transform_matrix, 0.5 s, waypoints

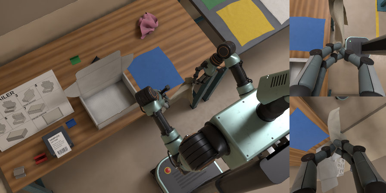R 388 -92 1053, 0 54 -84, -86 42 28, 0, tips 0 -12 143, 12 -2 144, -12 -2 146. L 388 93 1051, 0 -53 -85, -100 0 0, 0, tips 0 11 143, 12 1 144, -12 11 141. Base. Camera 18 552 2476, 28 -25 -93, -54 -84 6
right matrix: -0.505 -0.863 -0.004 0.388 -0.727 0.423 0.540 -0.092 -0.464 0.275 -0.842 1.053; gripper: 0.000; thumb: 0.000 -0.012 0.143; index: 0.012 -0.002 0.144; middle: -0.012 -0.002 0.146
left matrix: -0.002 -1.000 -0.004 0.388 -0.846 0.004 -0.533 0.093 0.533 0.002 -0.846 1.051; gripper: 0.000; thumb: 0.000 0.011 0.143; index: 0.012 0.001 0.144; middle: -0.012 0.011 0.141
base: 0.000 0.000 0.000

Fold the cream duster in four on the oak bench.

right matrix: -0.496 -0.868 -0.004 0.388 -0.731 0.415 0.542 -0.095 -0.469 0.271 -0.841 1.052; thumb: 0.000 0.009 0.131; index: 0.012 -0.019 0.134; middle: -0.012 -0.022 0.133
left matrix: -0.002 -1.000 -0.003 0.389 -0.851 0.004 -0.525 0.090 0.525 0.002 -0.851 1.051; thumb: 0.000 -0.009 0.131; index: 0.012 0.018 0.134; middle: -0.012 0.021 0.134
base: 0.000 -0.097 0.000
